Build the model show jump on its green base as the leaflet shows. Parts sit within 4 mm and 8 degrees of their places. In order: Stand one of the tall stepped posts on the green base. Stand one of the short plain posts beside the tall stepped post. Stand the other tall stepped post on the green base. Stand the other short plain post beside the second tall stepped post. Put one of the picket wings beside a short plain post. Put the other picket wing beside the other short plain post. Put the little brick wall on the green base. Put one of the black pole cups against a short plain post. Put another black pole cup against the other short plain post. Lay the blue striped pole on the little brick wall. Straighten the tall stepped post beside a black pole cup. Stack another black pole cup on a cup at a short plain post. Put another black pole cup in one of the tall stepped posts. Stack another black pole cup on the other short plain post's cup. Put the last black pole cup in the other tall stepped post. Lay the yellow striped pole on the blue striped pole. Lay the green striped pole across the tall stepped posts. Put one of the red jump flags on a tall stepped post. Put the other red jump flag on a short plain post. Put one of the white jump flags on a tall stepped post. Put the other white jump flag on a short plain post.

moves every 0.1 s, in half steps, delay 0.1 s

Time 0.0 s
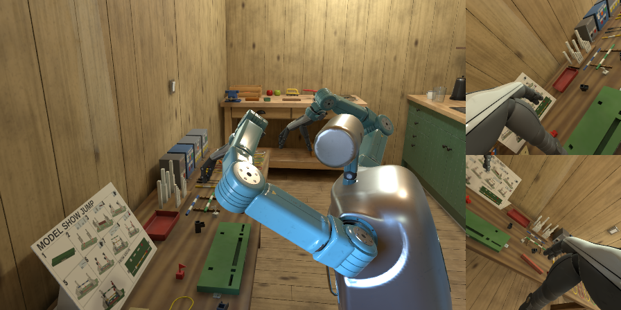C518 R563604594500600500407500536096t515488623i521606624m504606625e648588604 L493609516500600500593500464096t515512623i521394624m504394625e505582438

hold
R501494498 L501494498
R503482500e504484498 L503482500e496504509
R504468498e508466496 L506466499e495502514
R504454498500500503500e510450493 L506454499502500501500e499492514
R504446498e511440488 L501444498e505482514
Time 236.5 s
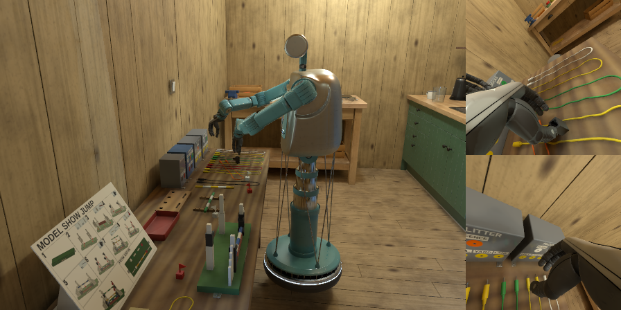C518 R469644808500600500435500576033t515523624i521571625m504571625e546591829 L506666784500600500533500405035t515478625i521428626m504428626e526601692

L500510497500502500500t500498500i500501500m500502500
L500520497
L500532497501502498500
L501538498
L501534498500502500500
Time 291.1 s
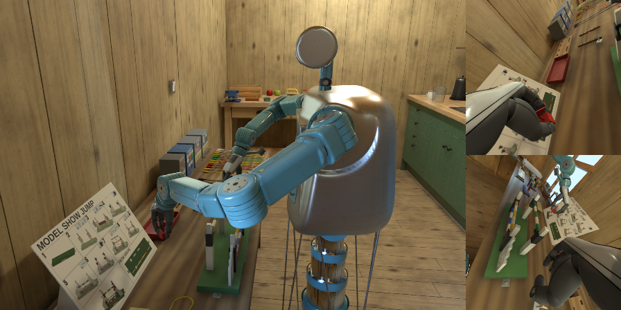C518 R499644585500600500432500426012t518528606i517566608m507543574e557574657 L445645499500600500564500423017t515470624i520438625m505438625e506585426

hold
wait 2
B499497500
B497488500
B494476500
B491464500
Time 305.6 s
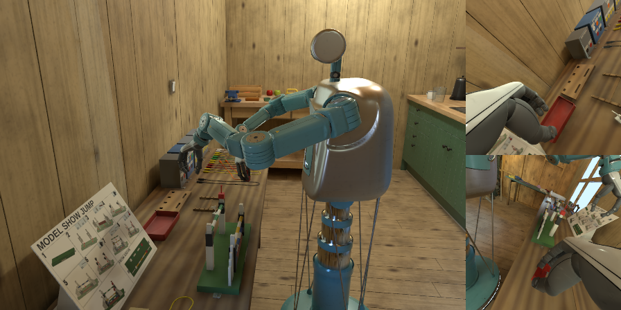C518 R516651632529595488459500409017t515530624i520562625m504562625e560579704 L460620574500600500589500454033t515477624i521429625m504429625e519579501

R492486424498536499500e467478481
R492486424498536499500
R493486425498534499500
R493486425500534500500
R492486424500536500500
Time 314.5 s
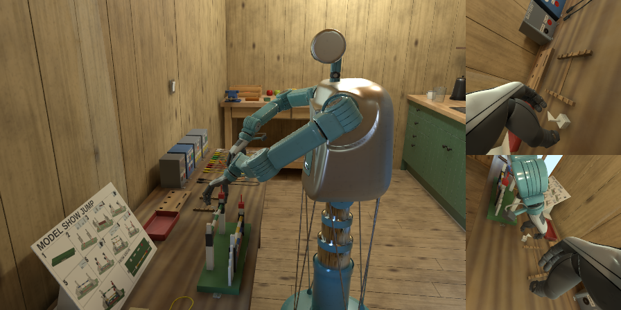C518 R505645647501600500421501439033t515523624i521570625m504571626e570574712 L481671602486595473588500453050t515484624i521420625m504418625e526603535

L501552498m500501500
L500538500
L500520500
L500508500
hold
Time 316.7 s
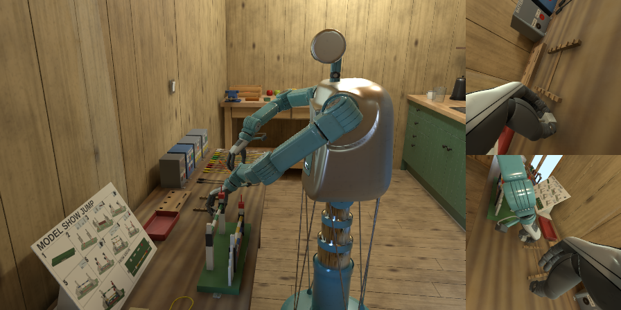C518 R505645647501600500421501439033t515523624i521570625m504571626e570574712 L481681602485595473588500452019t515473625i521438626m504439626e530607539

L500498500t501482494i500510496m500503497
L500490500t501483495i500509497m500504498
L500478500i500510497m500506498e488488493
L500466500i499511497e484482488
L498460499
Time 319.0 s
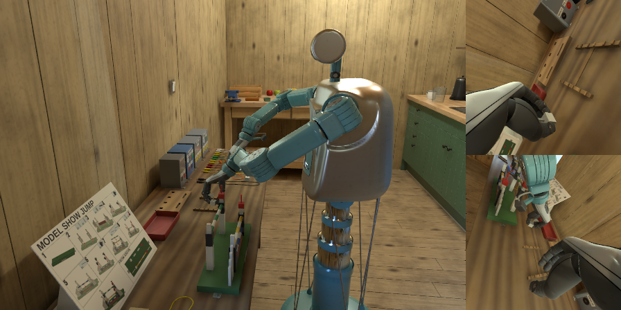C518 R505645647501600500421500439033t515523624i521570625m504571626e570574712 L478661591491595470596501473017t515471624i521439626m504439625e525601530

L471452391497442500500e489482457
L472452390499440502500e492484457
L476452388499440502500e494484458
L483454388498440499500e497484458
L489454387498440499500e499484457
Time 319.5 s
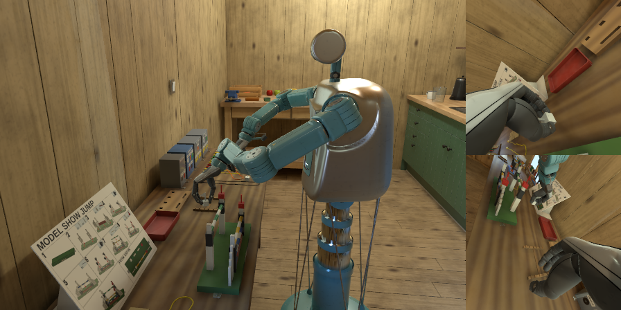C518 R505645647501600500421500439033t515523624i521570625m504571626e570574712 L472648562507595469596501527017t515471624i521439626m504439625e522596518

L493452388497440500500e501484456
L501452388497442500500e497468450
L506454388497442500500e485428439
L513454385497440500500e483400435
L519454384498440499500e492400437
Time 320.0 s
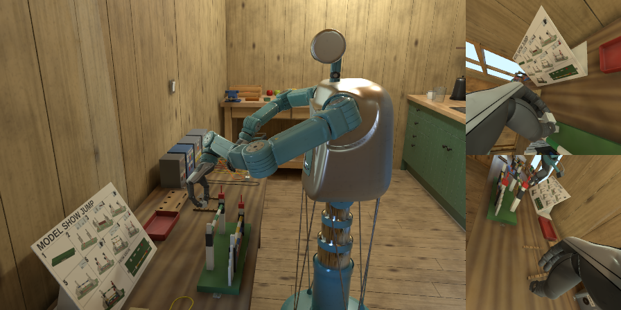C518 R505645647501600500421500439033t515523624i521570625m504571626e570574712 L473636533522595476569502572017t515471624i521439625m504439625e521587504

L523454385498440499500e505412439
L525462386498440499500e515430444
L523486395498446499500e516448455
L520510413498454499500e514464468
R500500500 L512526444498470499500e504482488
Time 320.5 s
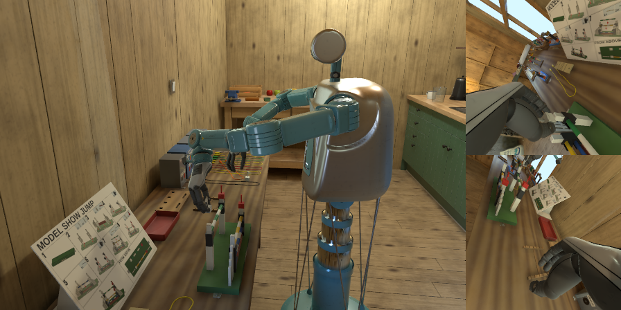C518 R505645647501600500421501439033t515523624i521570625m504571626e570574712 L479628504532594490523503597017t515471624i521439625m504439625e523566488

L505530474498486499500e499492502
L502520494500496500500
L500508500
L500502500500500500500
hold
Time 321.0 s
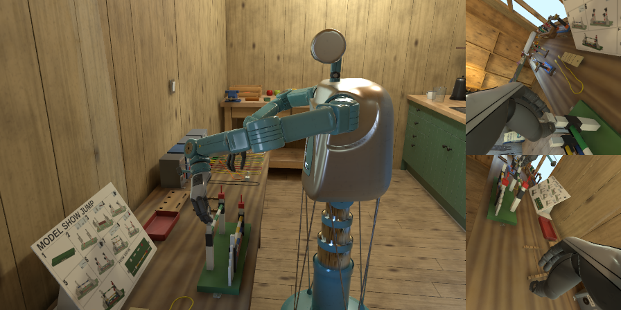C518 R505645647501600500421501439033t515523624i521570625m504571626e570574712 L480633499533594493513503599017t515471624i521439625m504439625e523564487

hold
L500504500502502501500
L500508500503504502500
L500510500
L500508500
L498508499
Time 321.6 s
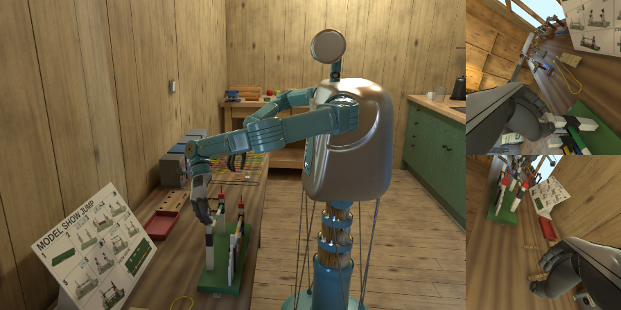C518 R505645647501600500421501439033t515523624i521570625m504571626e570574712 L480634499532595494515502599017t515471624i521439625m504439625e524564486

L498510499
L500512500
L500500500
hold
hold
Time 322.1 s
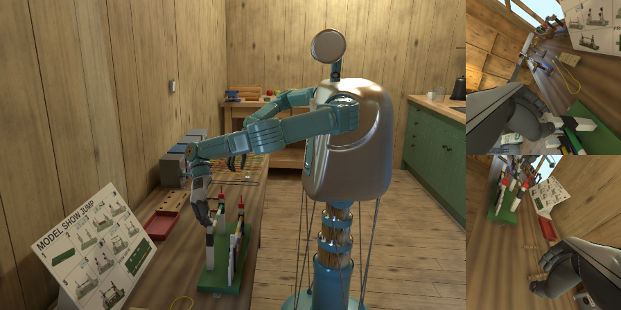C518 R505645647501600500421501439033t515523624i521570625m504571626e570574712 L480635499532595493515502599017t515471624i521439626m504439625e524565487

hold
hold
hold
L500496500
L500492500t503484496i500511496
L500492500
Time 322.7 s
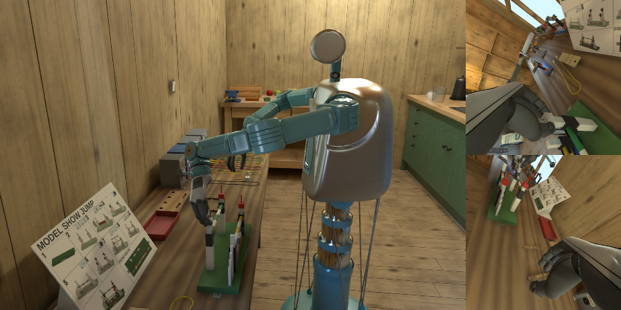C518 R505645647501600500421501439033t515523624i521570625m504571626e570574712 L480635499532595494515502599017t515471624i521439626m504439625e524565487

hold
hold
hold
hold
L500502500501500498500
L500504500502500497500
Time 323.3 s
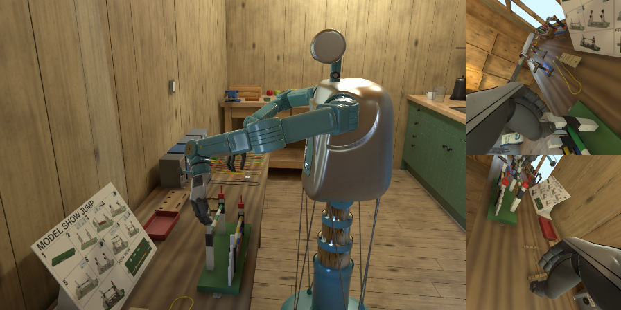C518 R505645647501600500421501439033t515523624i521570625m504571626e570574712 L480634499532595494515502599017t516471625i521439625m504439625e524564486

L500506500
L500508500
L500510500
L500510500
L500512500
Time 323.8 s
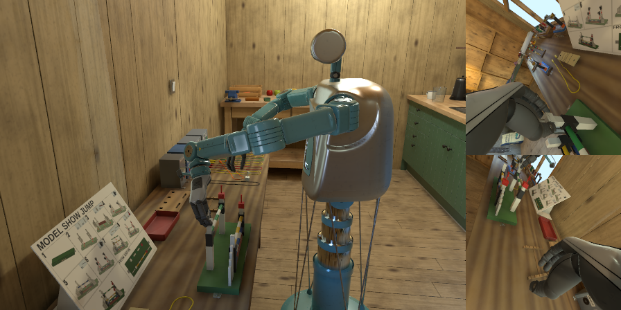C518 R505645647501600500421501439033t515523624i521570625m504571626e570574712 L480636499533594495515501599017t516471625i521439625m504439625e524565487

L500512500
L500512500
L500510500
L500506500
hold
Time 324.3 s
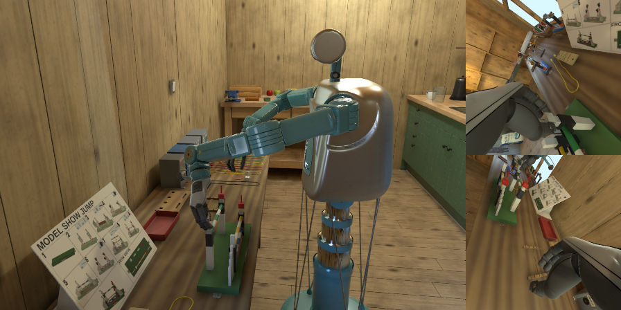C518 R505645647501600500421501439033t515523624i521570625m504571626e570574712 L480638499533594494515501599017t516471625i521439625m504439625e523567487

hold
R504504515502494501500t500499500i500502500m501501500 Lt501489497i499507498m500503499
R508510533503490502500 Lt500498500i500502500m500501500
R512514551506484505500 Lt500501500i500499500m500499500
R515518561507478508500t500499500 Lt500501500i500499500m500499500
R517518568507476508500 L501502498t501502500i500498500m500498500
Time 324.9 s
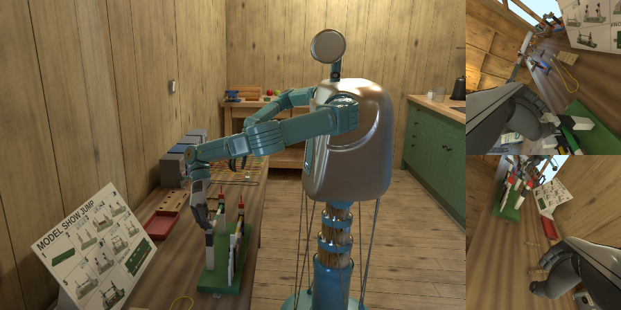C518 R506646653499600503425501434035t515522624i521572625m504572626e574573714 L480638499533594495515501599019t515472625i521438626m504438626e523567487

R519520569507478508500 L501498498t501502500i500497500m500497500
R517520568507478508500 L500482500t500506500i500492500m500492500
R519522569507476508500 L499464502t500510500i500487500m500487500
R518520570507476508500 L493438502t499513500i500485500m500485500e498452499
R519520569507476508500 L482422501500504500500t500509500e495430506
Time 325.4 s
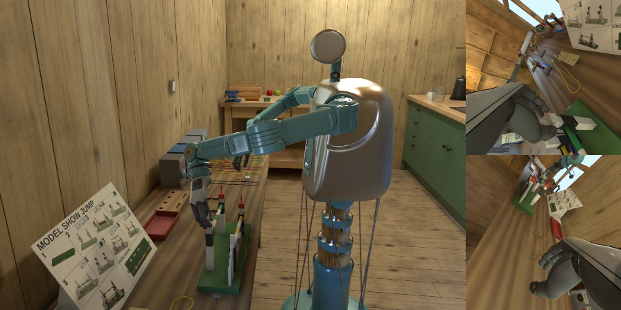C518 R511652671490599507441500420035t515522624i521572625m505572626e584571718 L480635499533594495515501599034t515478625i521430626m504430626e524565487

R519520569504476508500 L447432508503526510500e496440509
R519520569504476508500 L415460517507550520500e500468503
R517520568506476509500 L407480541511564526500
R516520569504476511500 L417490565513568527500
R518522570504476511500 L439494582517564525500
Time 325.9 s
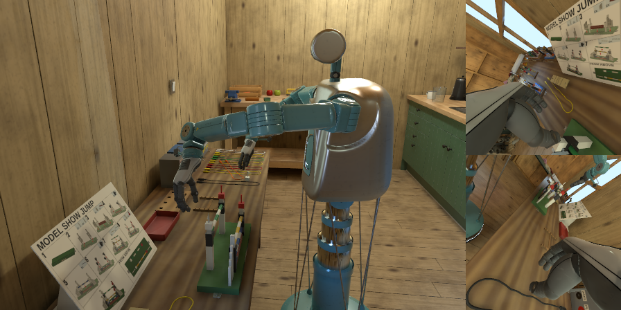C518 R515657689481598509459500409035t515522624i521572625m505572626e590571720 L464621503519598491543499590053t515487625i521420626m504419626e523554488

R519524569503476510500 L460496585517558520500
R517526565503476510500 L476498567514542515500
R515528561503478510500 L487500545510528510500
R511530546504486505500 L493500522506514505500
R507526530503494502500
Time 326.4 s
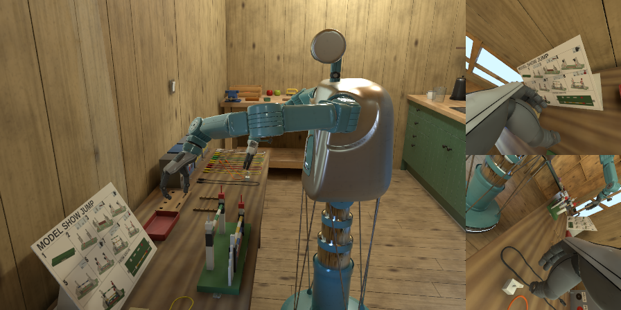C518 R519663707471596505479499402035t515522624i521572625m505572626e591575719 L453620521501600498578500562053t515487625i521420626m504419626e523554487

R504516515
hold
R500500500500500500500
hold
R500502500t500502500i500498500m500498500
R498516499500498500500t500505499i500497499m500498499
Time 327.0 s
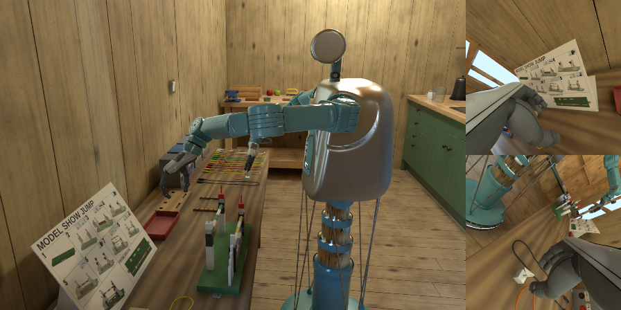C518 R520667711470595505482500402035t515522624i521572625m505572626e590578718 L453620522500600500579500561053t515487625i521420626m504419626e523554487

R498532499t500502500i500498500m500498500e484514491
R500548497
R498556499
R501552498t500499500e489544482
R500538500e496536485
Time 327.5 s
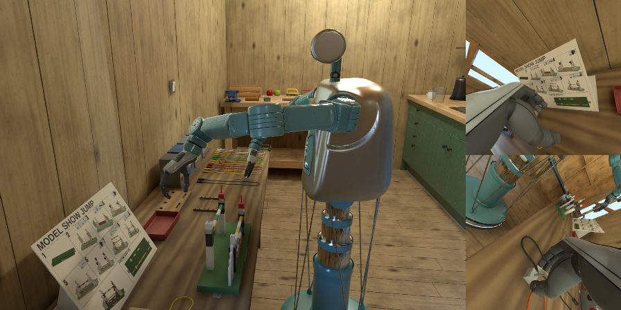C518 R520677710470595505483500402031t515524624i521570625m505570626e586584715 L453620522500600500579500561053t515487625i521420626m504419626e524554487

R502520501e499520492
L500500500
hold
hold
Rt500502500i500497500m500497500
R500500500t500505500i500495500m500494500
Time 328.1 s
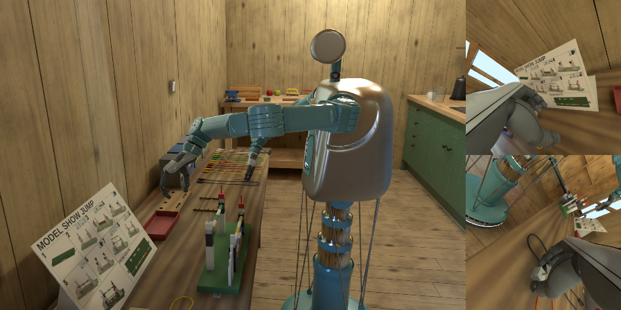C518 R520681711470595505483500402031t515523624i521570625m505570626e585589713 L453620522500600500579500561053t515487625i521420626m504419626e523554487

Ri500495500
Rt500504500i501495500m500494500
Rt500504500i501495500m500494500
Rt500504500i500495500m500494500
Rt501500500i500499500m500499499
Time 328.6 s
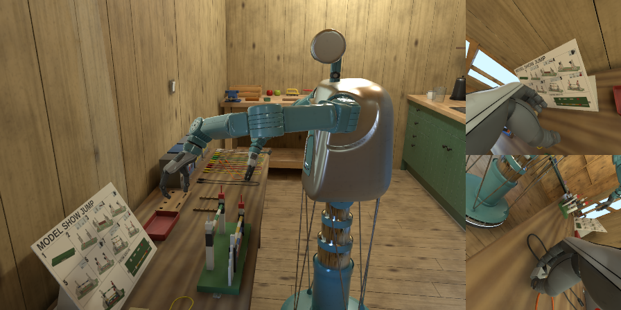C518 R520681710470595505482500402019t515528625i521563626m505562626e585589713 L453620522500600500579500561053t515487625i521420626m504419626e523554487

Rt501506498i499497498m500498498
Rt501513496i500493497m500496497
Rt501517495i499491497m500495498
R500498500m500495498
R500486500
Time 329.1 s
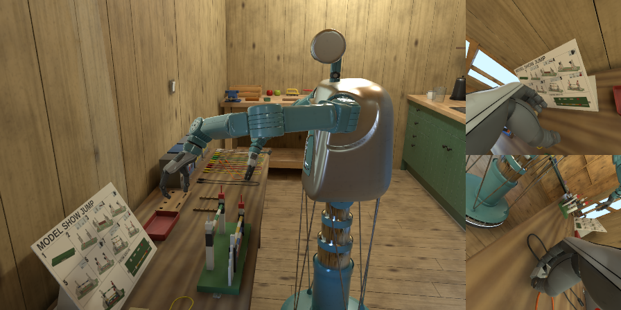C518 R520681711470595505482500402017t516530624i521562625m504561625e585589713 L453620522500600500579500561053t515487625i521420626m504419626e523554487

R500470500t501514496i500490497m500494498
R500458500
R498452493
R487456463
R478466432
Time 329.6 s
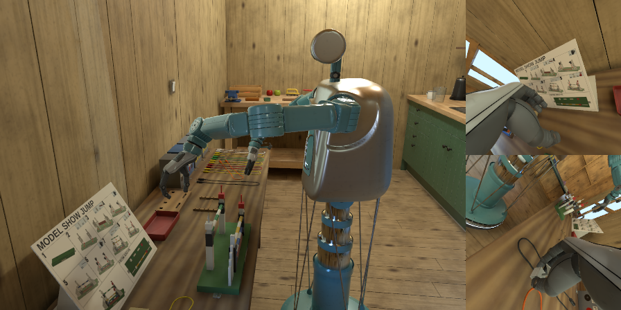C518 R520672709470595505482500402017t515529624i521562625m504561625e588583716 L453620522500600500579500561053t515487625i521420626m504419626e523554487

R472476410
R468480402
R468484399e474494495
R470488400
R470488406
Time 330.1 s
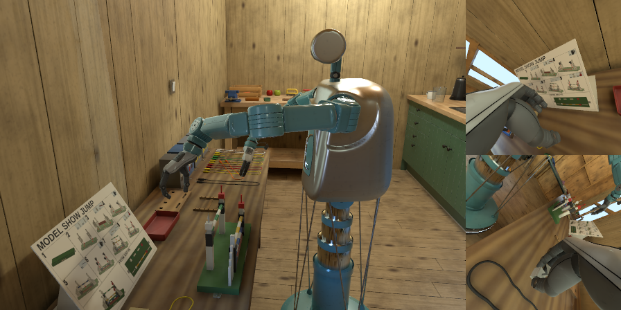C518 R512666685470595505482500402017t515529624i521562625m504561625e586580717 L453620522500600500579500561053t515487625i521420626m504419626e523554487

R474490414
R482492434
R488494456t500515496i499491497m500495498
R494496478
hold
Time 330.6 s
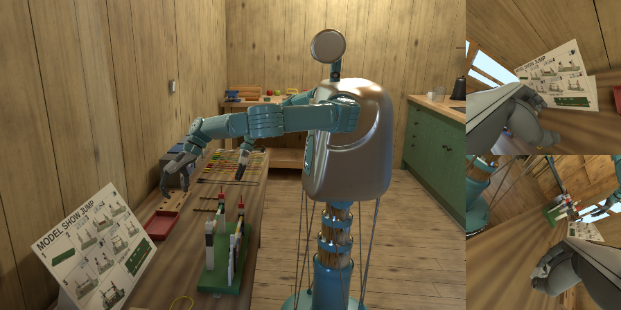C518 R507664667470595505482500402017t515529624i521562625m504561625e579581714 L453620522500600500579500561053t515487625i521420626m504419626e523554487

hold
hold
B499502500
B497509500
B494519500
B490529500
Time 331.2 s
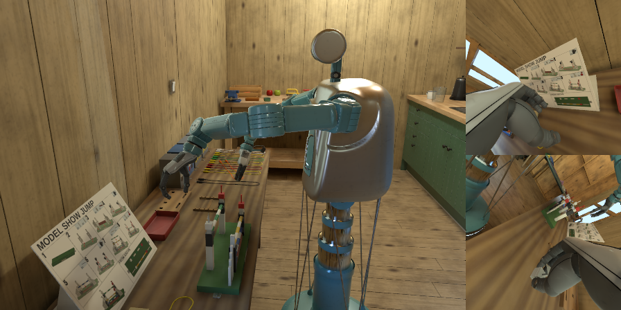C518 R507664665470595505482499402017t515530624i520562625m504561625e579581712 L454620520500600499579500561053t515487625i521420626m504419626e524554485

B487538500
B484546500
B482552500
B480557500
B479561500
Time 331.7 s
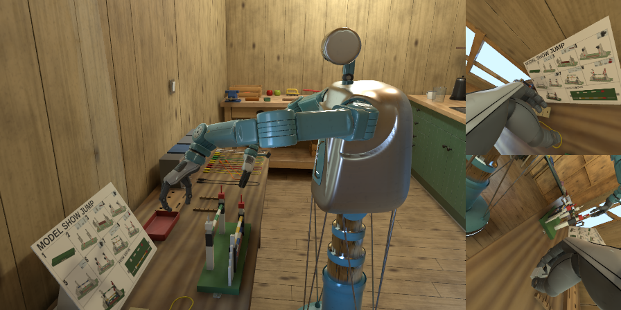C518 R512664640470595505482500402017t515530624i520562625m504561625e583581690 L459620495500600499579500561053t515487625i521420626m504419626e528554463

B479563500
B479564500
B479562500
B480559500
B481555500
